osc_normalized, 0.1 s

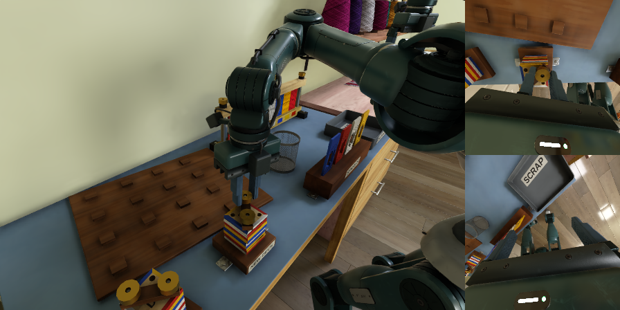R 400 -116 302, 0 0 -100, 0 -100 0, 110. L 137 474 121, 0 0 -100, 26 -97 0, 28. Base. Camera -196 607 439, 81 -25 -53, -29 -96 2

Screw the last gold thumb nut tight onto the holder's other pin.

[0.000, 0.000, 0.000, 0.000, 0.000, 0.000, -1.00, 0.000, 0.000, 0.000, 0.006, 0.000, -0.187, 0.70, 0.000, 0.000, 0.000]
